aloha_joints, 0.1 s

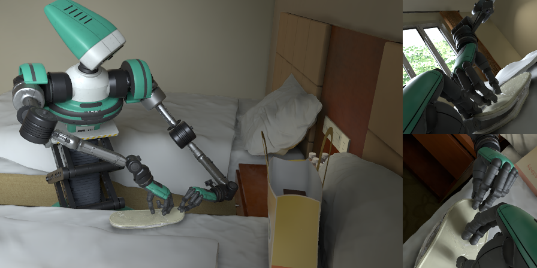R joints 106 8 -114 83 -101 31 -169, 516 137 38, -3 -5 -100, 32 94 -6, 24, tips 15 27 124, 24 66 125, 6 67 126, -10 40 66, -21 39 59. L joints 48 32 -22 43 132 -96 -114, 536 224 38, 7 -82 -57, -5 56 -82, 0, tips 15 -35 124, 23 -46 124, 6 -46 125, -10 -43 56, -22 -42 51. Torso joints 68. Camera 1709 -419 819, -81 49 -34, 50 86 5
[0.834, 0.567, -0.380, 0.759, 2.299, -1.684, -1.990, 0.00, 0.015, -0.035, 0.124, 0.023, -0.046, 0.124, 0.006, -0.046, 0.125, -0.010, -0.043, 0.056, -0.022, -0.042, 0.051, 1.843, 0.144, -1.995, 1.452, -1.766, 0.537, -2.946, 0.25, 0.015, 0.027, 0.124, 0.024, 0.066, 0.125, 0.006, 0.067, 0.126, -0.010, 0.040, 0.066, -0.021, 0.039, 0.059, 0.068]

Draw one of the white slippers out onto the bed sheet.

[0.834, 0.567, -0.380, 0.759, 2.299, -1.684, -1.989, 0.00, 0.020, -0.074, 0.103, 0.017, -0.028, 0.114, 0.003, -0.028, 0.112, -0.010, -0.042, 0.056, -0.021, -0.042, 0.051, 1.832, 0.140, -2.000, 1.441, -1.774, 0.527, -2.946, 0.25, 0.015, 0.027, 0.124, 0.024, 0.066, 0.126, 0.006, 0.066, 0.125, -0.010, 0.040, 0.066, -0.021, 0.039, 0.060, 0.068]
